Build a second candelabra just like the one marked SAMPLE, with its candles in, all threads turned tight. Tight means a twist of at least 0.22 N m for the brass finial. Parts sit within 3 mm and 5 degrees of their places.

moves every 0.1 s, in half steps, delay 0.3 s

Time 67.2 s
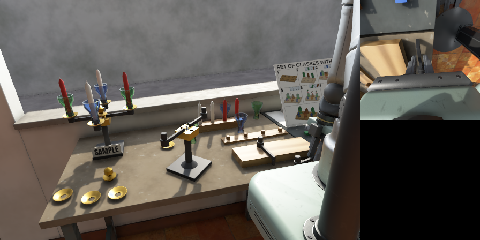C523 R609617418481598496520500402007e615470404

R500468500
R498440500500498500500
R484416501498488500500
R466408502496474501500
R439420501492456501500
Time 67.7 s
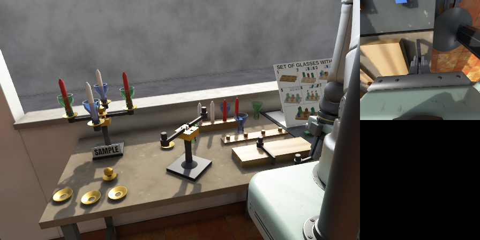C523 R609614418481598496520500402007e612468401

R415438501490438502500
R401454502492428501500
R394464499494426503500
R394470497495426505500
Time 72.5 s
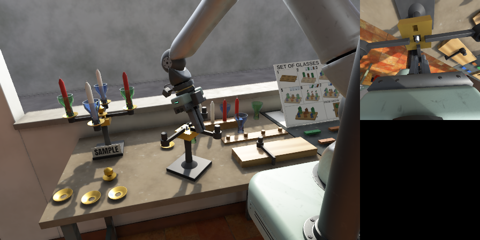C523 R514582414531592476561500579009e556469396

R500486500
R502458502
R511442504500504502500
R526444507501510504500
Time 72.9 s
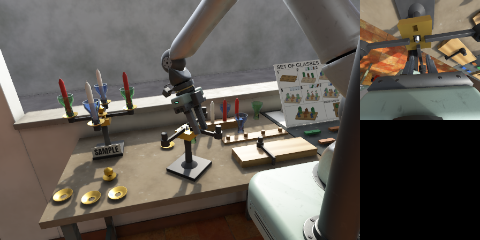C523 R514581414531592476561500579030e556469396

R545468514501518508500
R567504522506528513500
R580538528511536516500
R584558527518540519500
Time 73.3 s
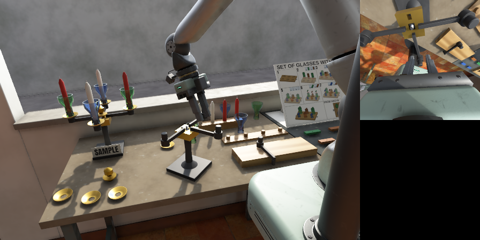C523 R518570415527593475565501576030e562463391

R584568523524542518500
R584568517525542514500
R588566512524538508500
R593560509519532503500
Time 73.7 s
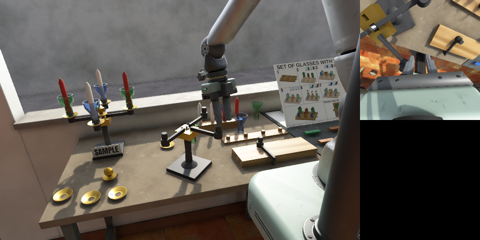C523 R536579421508598480583504555030e573458386

R596554505514526501500
R598552504510522500500
R588546502508518499500
R565540502504514497500
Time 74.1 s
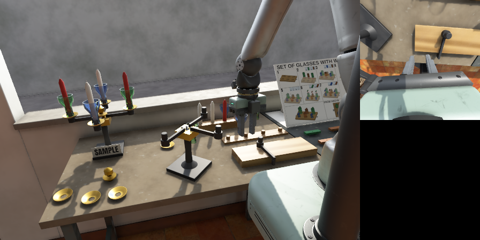C523 R556594424500600495595502531030e579457386

R541528501502508498500
R516512501
R504502499
hold
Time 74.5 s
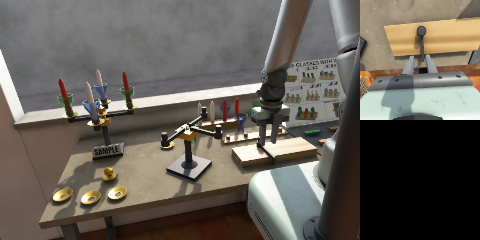C523 R573603424500600499598500519030e583460393

hold
R500520500
R500540500
R500546500
R500540500
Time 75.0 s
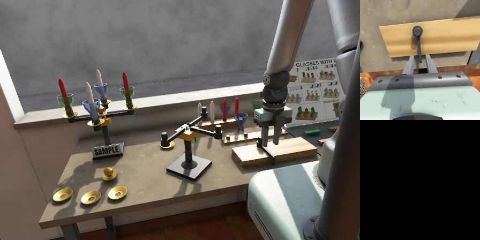C523 R574604424500600500598500518030e583461394

R500524500
R500508500
hold
hold
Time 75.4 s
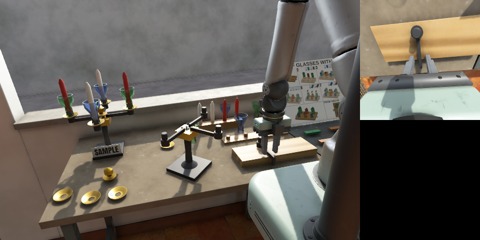C523 R574613424500600500598500518030e580467403

R500500500500500500470
hold
hold
hold
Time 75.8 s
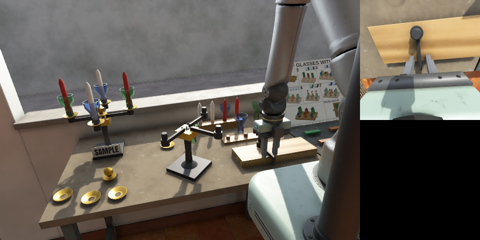C523 R574614424500600500598500518030e580467404

R500494500
R500466500
R496434501500498500500
R481408497500494500500
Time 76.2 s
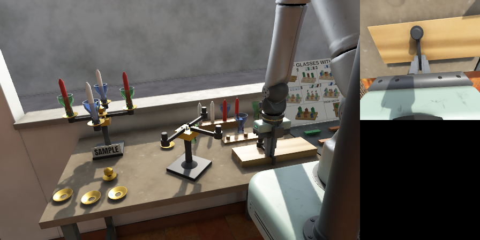C523 R574614424500600500598500518007e580467404

R460398495500490498500
R431412492498482498500
R407434493498472498500
R391452492498466498500
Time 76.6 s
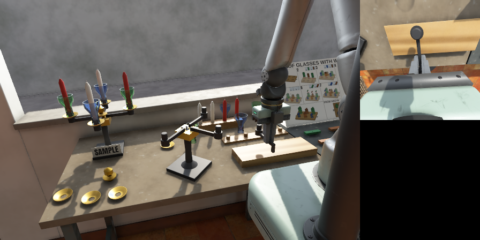C523 R571598424500600500598500521007e583459391

R384460491498464498500
R386460497498462502500
R388454500501462504500
R390450508501466504500
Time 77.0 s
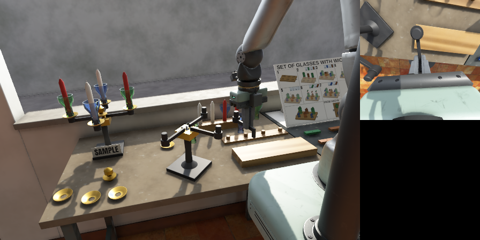C523 R550584422502600499591498542007e580454377

R389452514501470504500
R388458521501474504500
R386468523500476502500
R391488526500480500500
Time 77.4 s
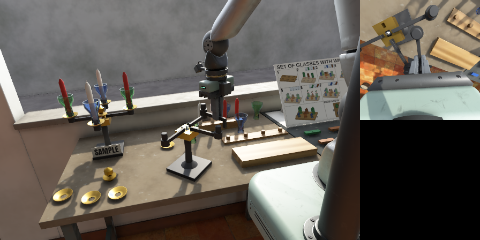C523 R525574423501600499576500565007e575454377

R403508526500486500500
R435530520502490502500
R467542510
R491530504
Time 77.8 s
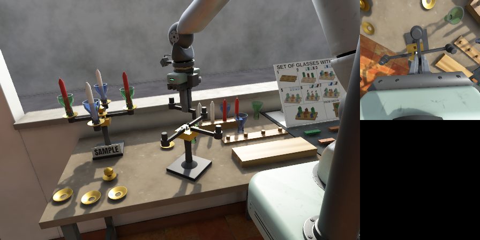C523 R501569428501600499564500577007e566460385

hold
R502500500500500500500
hold
hold
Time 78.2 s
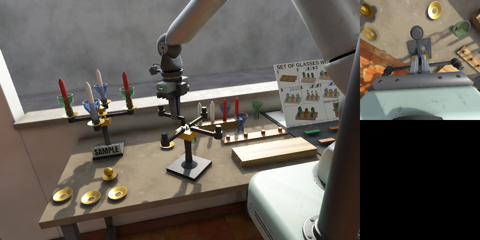C523 R494575430500600500561500579007e558465391

R496500501500496500500
R490502502500494500500
R488504502500492500500
R494506501
R498510500
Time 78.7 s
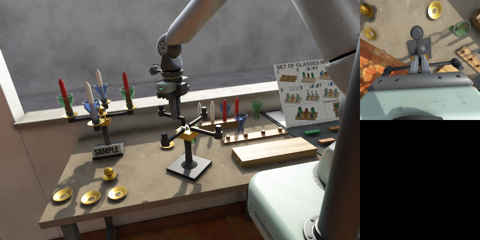C523 R494575430500600500560500580007e558466392

R500510500
R500510500
R500510500500500502500
R500512500
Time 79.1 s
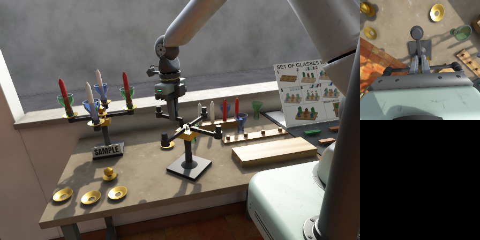C523 R492577430500600500558500582007e557467393

R500512500
R500512500
R500510500
R500510500
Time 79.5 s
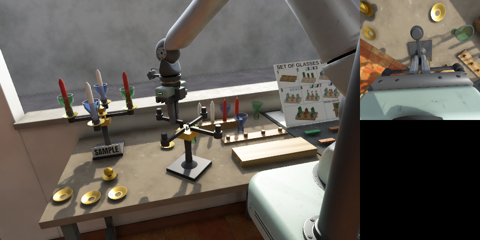C523 R492579430500600500558500582007e556467394

R500512500
R500510500
R500506500
hold
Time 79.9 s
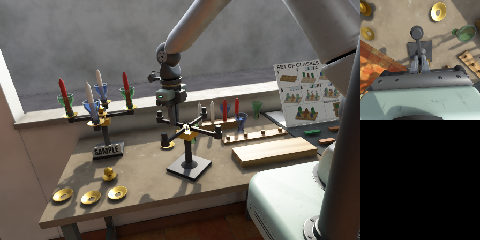C523 R492582430500600500558500582007e555468394

R500500500
hold
hold
hold
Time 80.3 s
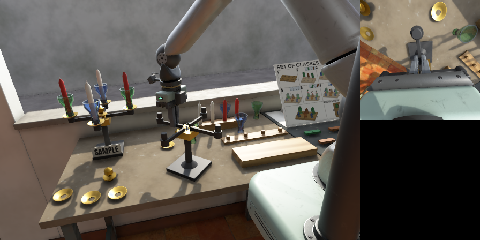C523 R492583430500600500558500582007e555469395

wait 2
R500500500500500500540
R500500500500500500540
R500500500500500500540
R500500500500500500513
R500498500
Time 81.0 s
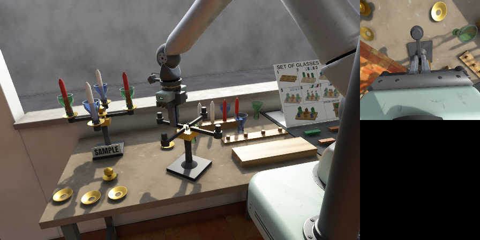C523 R492583430500600500558500582021e555469395

R500478500
R498450498
R486444490500498500500
R472456481
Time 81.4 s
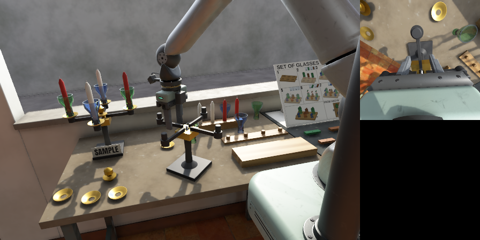C523 R492582430500600500558500582050e555469395

R449490469500498498500
R432526460500496500500
R418550462500496502500
R411558470501496504500
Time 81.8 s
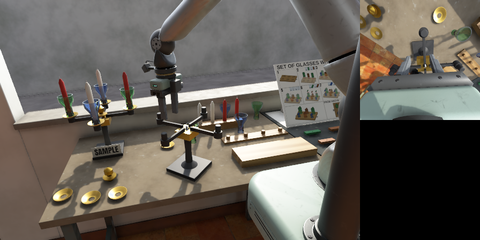C523 R488572427500600500557500582050e557466391

R408562474
R407560479500496502500
R405558481500494502500
R405556483500494500500
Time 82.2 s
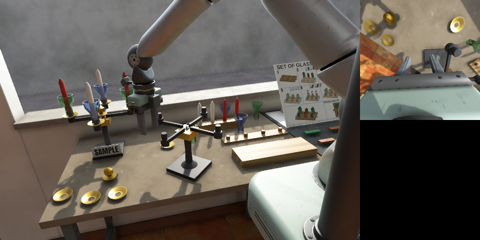C523 R470583419499600500554501584050e544474393

R405556483
R409554482500496500500
R426548485502496500500
R446538492502496500500
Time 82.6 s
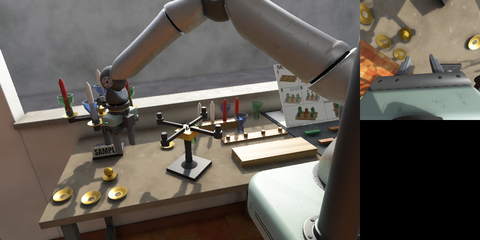C523 R449595415499600500551501586050e527490394

R469520496
hold
R500500500
R500500500
